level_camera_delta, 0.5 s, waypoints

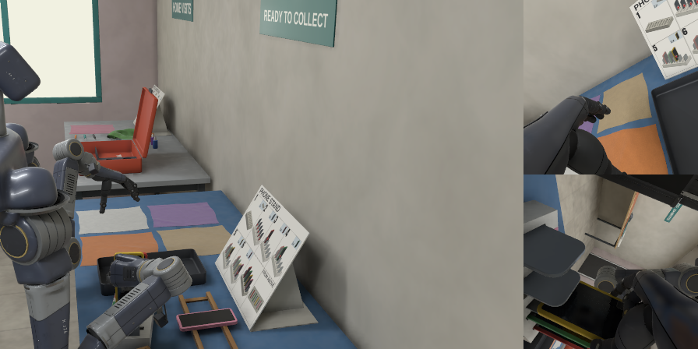R -308 660 1337, -11 33 94, -99 1 -12, 45, tips 17 7 125, 16 88 125, 6 45 62, -10 43 56, -22 42 51. L -426 618 1738, 14 98 11, -78 17 -60, 96, tips 15 12 123, 21 -106 124, 4 -106 125, -13 -107 122, -28 -104 102. Base. Camera 820, 1 28 96, 100 -4 0

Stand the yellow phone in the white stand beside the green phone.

R500516500500500500485t500538492i503462493m500500500r500500500l500500500 L500500500 B500500500
